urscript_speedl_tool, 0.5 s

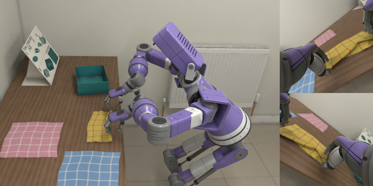R -97 992 1391, -16 99 -1, -98 -16 -10, 26, tips 15 26 124, 21 67 125, 4 67 125, -13 68 122. L -79 992 1194, -15 99 -2, 98 16 9, 27, tips 15 -26 124, 21 -67 125, 4 -68 126, -13 -68 121. Base. Camera 1051, 3 54 84, 100 -6 0

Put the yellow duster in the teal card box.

speedl(in_tool([0.000, 0.005, -0.040, 0.02, -0.01, 0.00]), a=5) # right
rq_move(186) # right
set_thumb([0.000, 0.000, 0.000]) # right
set_index([0.000, 0.000, 0.000]) # right
set_middle([0.000, 0.000, 0.000]) # right
set_ring([0.000, 0.000, 0.000]) # right
speedl(in_tool([-0.010, -0.004, -0.041, -0.03, 0.01, 0.00]), a=5) # left
rq_move(185) # left
set_thumb([0.000, 0.000, 0.000]) # left
set_index([0.000, 0.000, 0.000]) # left
set_middle([0.000, 0.000, 0.000]) # left
set_ring([0.000, 0.000, 0.000]) # left
set_base([0.000, 0.000, 0.000])
